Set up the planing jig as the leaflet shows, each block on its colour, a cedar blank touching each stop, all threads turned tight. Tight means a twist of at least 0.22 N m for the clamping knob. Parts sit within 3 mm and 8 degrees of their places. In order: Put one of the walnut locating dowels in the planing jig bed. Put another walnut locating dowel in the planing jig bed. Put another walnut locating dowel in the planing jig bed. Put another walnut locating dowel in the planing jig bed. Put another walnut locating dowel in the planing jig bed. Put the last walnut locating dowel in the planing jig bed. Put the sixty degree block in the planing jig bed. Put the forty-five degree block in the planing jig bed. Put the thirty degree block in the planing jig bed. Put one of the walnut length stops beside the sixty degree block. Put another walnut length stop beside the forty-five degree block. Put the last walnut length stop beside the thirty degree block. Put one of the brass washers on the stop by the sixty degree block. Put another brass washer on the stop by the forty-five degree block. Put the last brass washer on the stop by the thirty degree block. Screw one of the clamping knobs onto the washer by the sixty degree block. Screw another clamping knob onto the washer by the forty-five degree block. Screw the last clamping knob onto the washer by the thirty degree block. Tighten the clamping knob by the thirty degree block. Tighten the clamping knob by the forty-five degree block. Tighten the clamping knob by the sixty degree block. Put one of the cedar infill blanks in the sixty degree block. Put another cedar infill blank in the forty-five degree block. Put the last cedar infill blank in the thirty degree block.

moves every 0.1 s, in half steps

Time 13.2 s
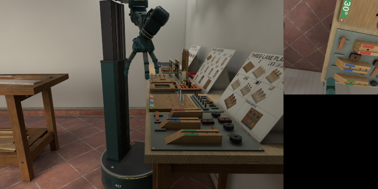C515 R498536469500600500593500464148t500416653i573542653m427542653e504478528

hold
B497500497
B490500489
B479500478
R492498502 B469501467
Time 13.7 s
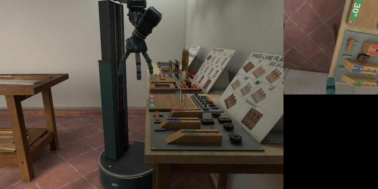C515 R487536470499600500592501460148t500416653i573542653m427542653e497478529

B459502457
R488498503 B451502450
B445503445
B440503438
B436504435
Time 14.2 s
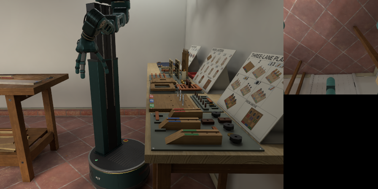C515 R427536484500600500581500442148t500416653i573542653m427542653e454478538

B434504432
B434504432
B435504434
B438504437
R504498500 B443503442
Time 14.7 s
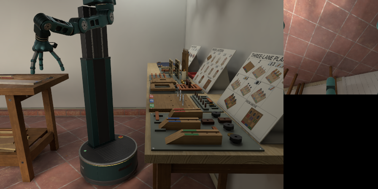C515 R363536518500600500564500423148t500416653i573542653m427542653e403478563

B449503449
R506500498 B456502456
B466502466
R506500495 B476501476
B485501486
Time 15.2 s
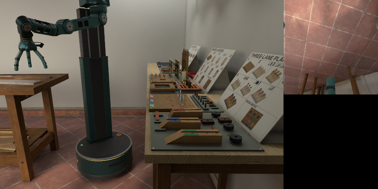C515 R333535543501600500552499415148t500416653i573542653m427542653e375478584

R509502493 B495501494
B506501493
B515500484
B523500471
R498502498 B531499461
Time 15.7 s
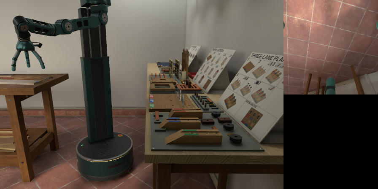C515 R330536540500600500548500412148t500416653i573542653m427542653e374478582

B539499452
B545498445
B552497438
R499500498 B558496432
B562496428
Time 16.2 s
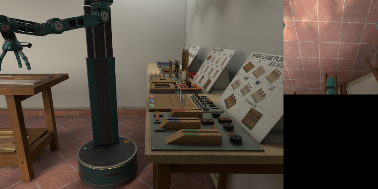C515 R313535536500600500527500404148t500416653i573542653m427542653e366478567

B565495424
B567495421
B568494421
B569494421
B568494424
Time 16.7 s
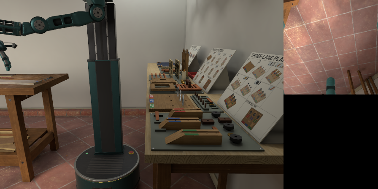C515 R290536535500600500497500400148t500416653i573542653m427542653e350478549

B566495428
B563495431
B559496435
B553496441
B547497448
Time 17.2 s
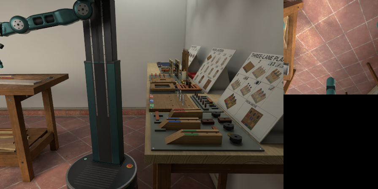C515 R271536539500600500471500404148t500416653i573542653m427542653e332478537

B540497457
R502498501 B532498465
B524498474
B517499484
R502500501 B508499493
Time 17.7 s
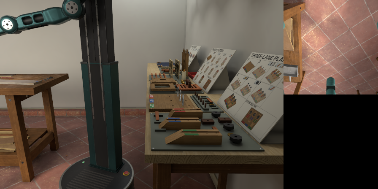C515 R263536541500600500461500408148t500416653i573542653m427542653e322478533

B502499500
B501499505
B503499511
B504499518
B506499525
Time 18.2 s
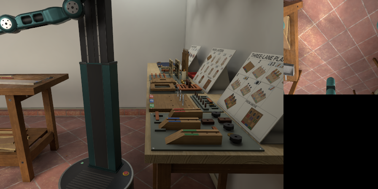C515 R264536533500600500465500406148t500416653i573542653m427542653e323478528

R501500494 B508499531
B509499538
B510499545
B512499551
B514500556
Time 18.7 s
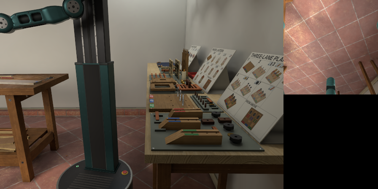C515 R268536505500600500480500402148t500416653i573542653m427542653e327478511

R500500497 B515500562
B515500568
B516500573
R503498500 B518500576
B519501580
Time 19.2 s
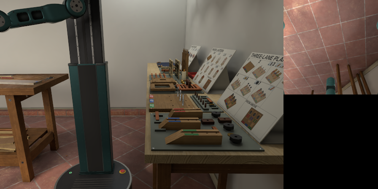C515 R283536464500600500504500400148t500416653i573542653m427542653e338478484

B519501585
R502502496 B520501588
R502500499 B521501589
B521502592
B521502593
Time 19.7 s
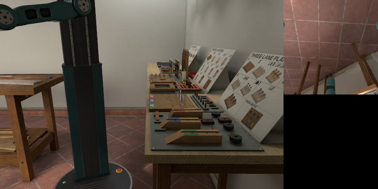C515 R316536418500600500534500406148t500416653i573542653m427542653e362478454

B522502592
B522502592
B522502593
B521502591
B521502590
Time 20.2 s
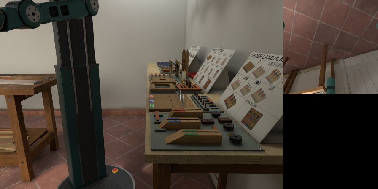C515 R364536383500600500563500422148t500416653i573542653m427542653e396478432

B521502587
B521502584
B520502582
B519502579
B518502574
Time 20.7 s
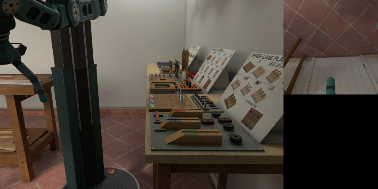C515 R416536366500600500583500444148t500416653i573542653m427542653e432478423

B517502569
B515502565
B514502560
R497500501 B514502554
B513501548
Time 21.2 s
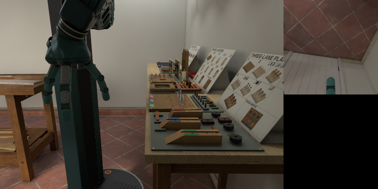C515 R458536365500600500594500465148t500416653i573542653m427542653e462478423

B511501542
B509501537
R497498501 B508501531
B506501525
B505501519
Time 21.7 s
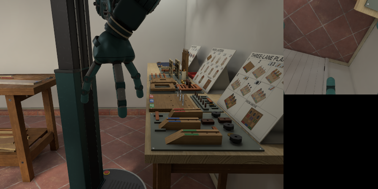C515 R481536368500600500597500477148t500416653i573542653m427542653e478478427

R497500500 B504501513
B502501507
hold
R497500500
hold
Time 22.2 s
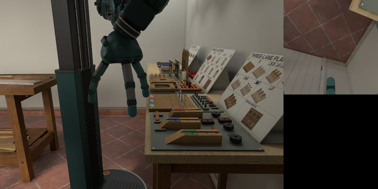C515 R484536368500600500598500478148t500416653i573542653m427542653e482479428

hold
hold
B500500500 E501500
E517505
E545515
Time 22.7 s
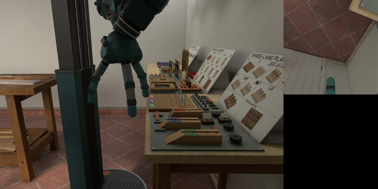C515 R484536368500600500598500478148t500416653i573542653m427542653e481479428

E576525
E595531
E594530
E571523
hold
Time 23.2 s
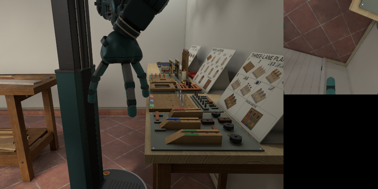C515 R484536368500600500598500478148t500416653i573542653m427542653e481479428

hold
hold
hold
hold
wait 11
R500496500
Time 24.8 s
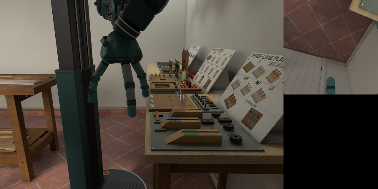C515 R484536368500600500598500478148t500416653i573542653m427542653e481479428

R500486500e500486500
R500472500e500470500
R500458500e500462500
R499452503e500464500
R500452500e500460500
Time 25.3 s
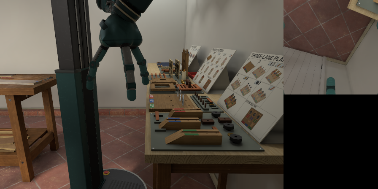C515 R484526368500600500598500478148t500416653i573542653m427542653e481471428

R500462500e500462500
R500464500e500464500
R500466500e500464500
R500464500e500464500
R501464502e500466500
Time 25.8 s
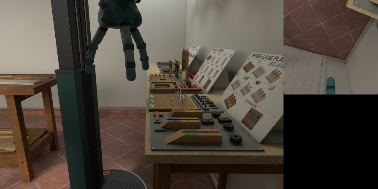C515 R484516368500600500598500478148t500416653i573542653m427542653e481461427

R501462502e500464500
R500462500e500462500
R500466500e500464500
R498472501e500466500
R500480500e500468500
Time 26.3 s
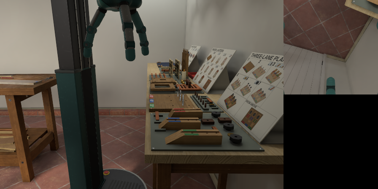C515 R483506368500600500598500478148t500416653i573542653m427542653e481451428

Re498482501
hold
hold
hold
hold
R518516506499502498500t500504500i496498500m504498500
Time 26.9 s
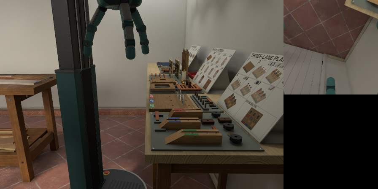C515 R484506368500600500598500478148t500416653i573542653m427542653e481449428

R538534512496506495500t500510500i492495500m508495500
R558550519493510494500t500512500i490494500m510494500
R568560523492512492500t500510500i491495500m509495500
R573564528494514492500t500507500i491495500m509495500
R572564533494514492500t500505500i491495500m509495500
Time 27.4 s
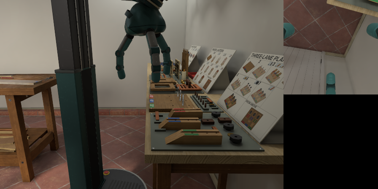C515 R501522374506600494594492468120t500431653i559534653m441534653e488457432

R572562537494514492500t500505500i491495500m509495500
R572562541494516492500t500506500i491495500m509495500
R572558543494518492500t500507500i490494500m510494500
R573554545495520489500t500508500i490494500m510494500
R575550549495520489500t500508500i490494500m510494500
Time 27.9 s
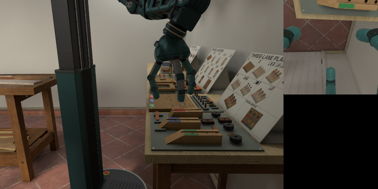C515 R521538386513598487586482453092t500441653i545526653m455526653e495467441

R576546553494522492500t500508500i490494500m510494500
R577542554494522492500t500508500i490494500m510494500
R578536556495522489500t500508500i489494500m511494500
R578530561495524489500t500510500i489494500m511494500
R576524563496524491500t500512500i489494500m511494500
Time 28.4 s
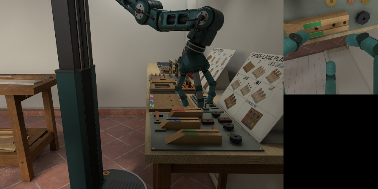C515 R543548402517596479572473436059t500454653i529517653m471517653e503475452

R577518565498524490500t500512500i489493500m511493500
R576512568497524488500t500513500i489494500m511494500
R573510571500522489500t500513499i494497499m506497499
R570506575502522490500t500513499i496497499m504497499
R566502579502522490500t500507500
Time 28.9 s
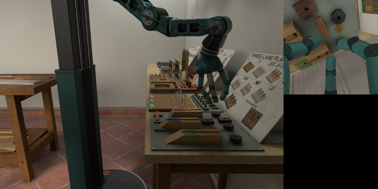C515 R563551422520594474554467422029t500474652i518511652m482511652e510480463

R560502581502520490500t500506497i488493495m512493495
R555504585506520493500t500501500i499499500m501499500
R551502589508518494500t500502500i499499500m501499500
R543502592508518494500t500512496i488493493m512493493
R538504595509518496500t500500501i503502501m497502501
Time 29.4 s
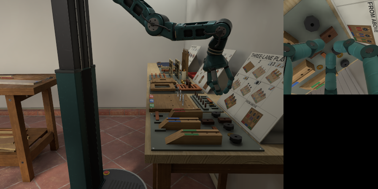C515 R577552447520595475536469412008t500483650i509505648m491505648e513485476

R531504595512516497500t500501500i501500500m500500501
R524504598513514499500t500496503i509505505m491505505
R516506600512512502500m495503502
R511508599512512504500
R506508602515512505500
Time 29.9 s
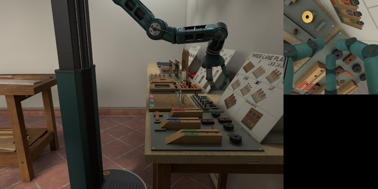C515 R582554475516597483524480405022t500480652i516509653m484510652e514489487

R500508602516512506500
R492508601515512509500
R485508599513510510500
R480508597513508510500
R479508594514508512500
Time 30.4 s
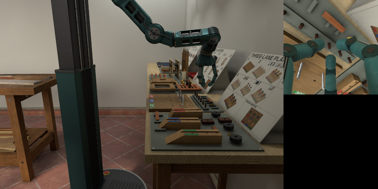C515 R578556503505600494516494401023t500480652i516509653m483510652e513493498

R481506578513508510500
R483504557510506509500
R489502531
hold
R500500500
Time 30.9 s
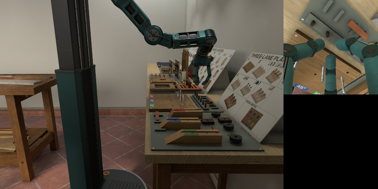C515 R574557514500600500512500401023t500480652i516509653m483510652e511495502

hold
R500502500
R498514501
R494530502
R491544504500498500500
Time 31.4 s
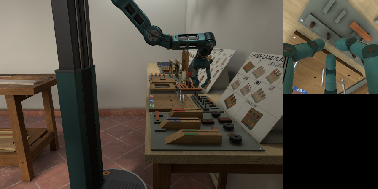C515 R574561514500600500512500401023t500480652i516509653m483510652e511495502

R492550506
R495546504500498500500
R498536501
R499526498
R499520498
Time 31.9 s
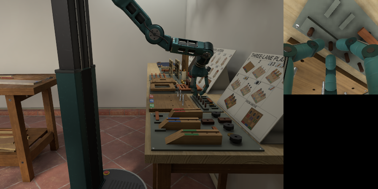C515 R573572515500600500514500401023t500480652i516509653m483510652e512494503

hold
hold
hold
hold
Rt500505500i495497500m504498500
hold
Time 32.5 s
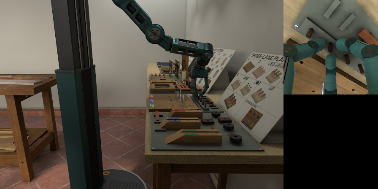C515 R573572515500600500514500401019t500482653i515509653m484509652e513494502

Rt500505500i495497500m504498500
Rt500505500i495497499m504498500
Rt500505500i495497499m504498500
Rt500505500i495497500m504498500
Rt500505500i496498500m504497500
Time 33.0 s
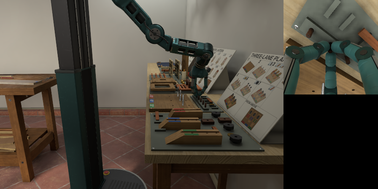C515 R573572515500600500514500401006t500489653i508505653m489506653e513494502

Rt500502499i498499499m502499499
Rt500505497i493496495m508496495
R500502500t500509494i488493491m513493491
Rt500511494i486492491m514492491
Ri487493492
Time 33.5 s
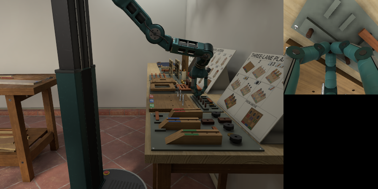C515 R573573515500600500514500401003t500490652i507504652m490506652e513494502

Rt500509495
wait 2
R500488500
R498476501
R483468505
R463466511
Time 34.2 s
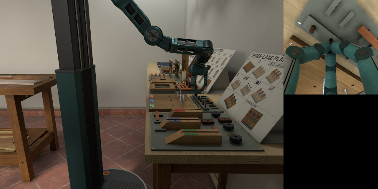C515 R571568515500600500514500401003t500490652i507504652m490506652e509497503

R441476518
R425488523
R433498522
R454502515
R477502507
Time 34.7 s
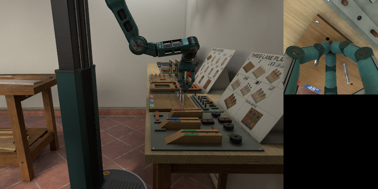C515 R555565520500600500514500401003t500490652i507504652m490506652e492507505

hold
hold
hold
hold
R497508499
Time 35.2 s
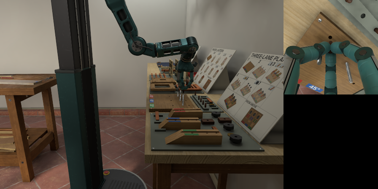C515 R555565520500600500514500401003t500490652i507504652m490506652e491507506

R497518499
R498520501
R500516500
R500512500
R500510500
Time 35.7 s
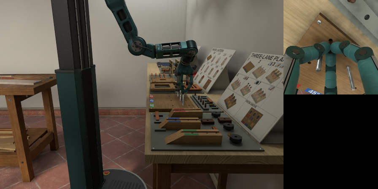C515 R554569520500600500514500401003t500490652i507504652m490506652e491507506

R500508500
R500508500
R500510500
R500512500
R500512500
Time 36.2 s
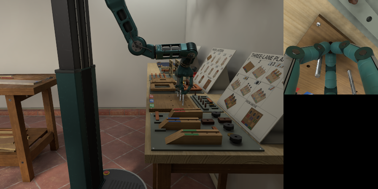C515 R554572520500600500514500401003t500490652i507504652m490506652e491507506

R498510501
R498506501
hold
hold
Rt500505498i493496497m506496497
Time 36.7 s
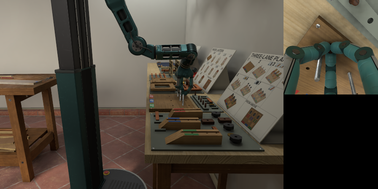C515 R555573520500600500514500401003t500490652i507504652m490505652e491507506

Rt500501500i499500500m501500500
Rt500499500i501500500m499500500
Rt500498499i501501499m499501499
Rt500498499i501501499m498501499
Rt500497500i502501500m497501500
